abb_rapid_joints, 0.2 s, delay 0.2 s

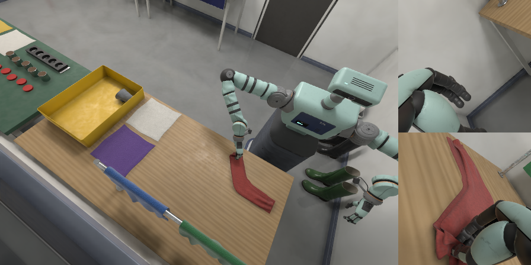R joints 30 101 -47 137 45 -31 60, 398 -285 813, 7 4 -100, 86 50 8, 1, tips 12 34 103, 16 47 104, 3 48 104. L joints 89 93 -69 129 92 -78 87, 492 270 972, 0 -1 -100, -100 0 0, 40, tips 13 -13 104, 18 -66 105, 3 -66 105. Torso joints 176. Base. Camera 968 -366 1832, -50 -17 -85, -46 88 10
T_ROB_R: MoveAbsJ [29.9,100.9,-47.5,136.9,45.3,-31.0,59.6], vmax, fine, tool0;
T_ROB_R: g_MoveTo 0.8;
T_ROB_R: Set_thumb [12.4,34.2,102.8];
T_ROB_R: Set_index [15.6,46.8,104.1];
T_ROB_R: Set_middle [3.1,48.3,104.4];
T_ROB_L: MoveAbsJ [89.3,93.3,-68.7,128.9,91.9,-78.3,87.5], vmax, fine, tool0;
T_ROB_L: g_MoveTo 40.2;
T_ROB_L: Set_thumb [12.5,-13.4,104.1];
T_ROB_L: Set_index [17.9,-66.1,105.1];
T_ROB_L: Set_middle [3.2,-66.2,104.9];
Set_torso [176.3];
Set_base [0.0,0.0,0.0];

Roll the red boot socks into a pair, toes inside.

T_ROB_R: MoveAbsJ [42.1,98.2,-51.5,135.3,72.4,-46.3,47.6], vmax, fine, tool0;
T_ROB_R: g_MoveTo 0.0;
T_ROB_R: Set_thumb [16.1,59.1,89.7];
T_ROB_R: Set_index [16.8,29.8,96.1];
T_ROB_R: Set_middle [3.7,39.1,100.4];
T_ROB_L: MoveAbsJ [89.3,93.3,-68.6,129.0,92.0,-78.3,87.5], vmax, fine, tool0;
T_ROB_L: g_MoveTo 40.4;
T_ROB_L: Set_thumb [12.9,-12.6,103.9];
T_ROB_L: Set_index [17.9,-66.0,105.1];
T_ROB_L: Set_middle [3.2,-66.1,104.8];
